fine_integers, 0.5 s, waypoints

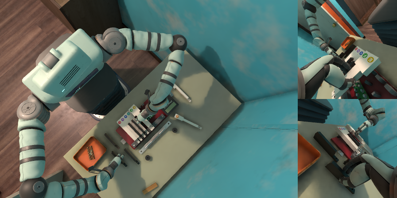R 499 -172 32, 0 5 -100, -1 100 5, 17, tips 13 24 104, 20 54 105, 5 54 105. L 432 83 82, 3 -9 -100, -1 100 -9, 21, tips 13 -23 104, 20 -56 105, 6 -57 105. Base. Camera 477 69 1208, -8 10 -99, 71 71 1
49935,-17186,3166,99,-31403,-769,1748,1302,2413,10439,1956,5414,10524,483,5427,10487,43167,8294,8232,-182,31125,-1479,2072,1289,-2304,10393,2044,-5619,10513,566,-5653,10502,0,0,0

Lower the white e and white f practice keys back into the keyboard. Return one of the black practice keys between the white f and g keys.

49931,-17193,3162,99,-31404,-769,1750,1314,2406,10437,1958,5406,10526,522,5384,10483,43297,8295,7718,4,31574,-1666,584,1423,-3696,9999,1971,-4912,10369,506,-5115,10296,8,0,0
